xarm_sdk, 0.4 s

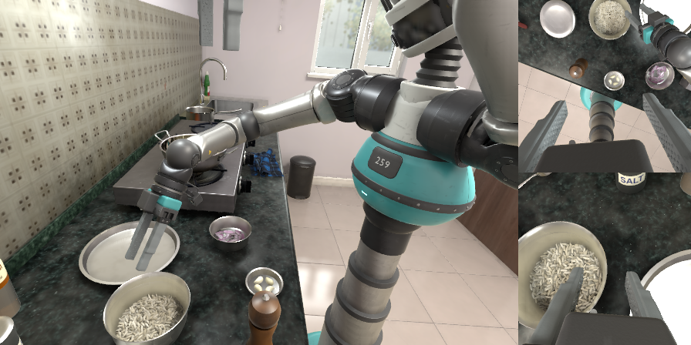R 525 -161 116, 51 32 -80, 31 -93 -18, 44. L 398 -50 528, 0 0 -100, 0 -100 0, 80. Camera 525 307 529, -44 -78 -44, -89 46 8
right.set_servo_cartesian([524.9, -161.2, 115.8, -167.4, -35.4, 10.9])
right.set_gripper_position(467)
left.set_servo_cartesian([398.4, -50.2, 527.7, 179.9, -0.1, 0.1])
left.set_gripper_position(850)

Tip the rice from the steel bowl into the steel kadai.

right.set_servo_cartesian([526.6, -159.9, 107.9, -167.4, -35.4, 10.7])
left.set_servo_cartesian([398.0, -50.2, 527.7, 179.9, -0.1, 0.1])
